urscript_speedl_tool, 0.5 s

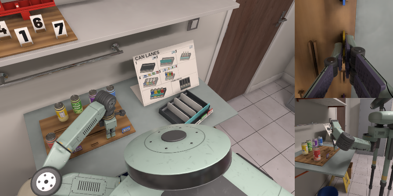R -147 900 609, 0 100 0, 47 0 -88, 2. Base. Camera 948, 3 72 69, 100 -4 0

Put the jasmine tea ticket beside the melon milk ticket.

speedl(in_tool([0.002, 0.000, -0.031, 0.00, 0.00, 0.00]), a=5)
rq_move(255)
set_base([0.000, 0.000, 0.000])
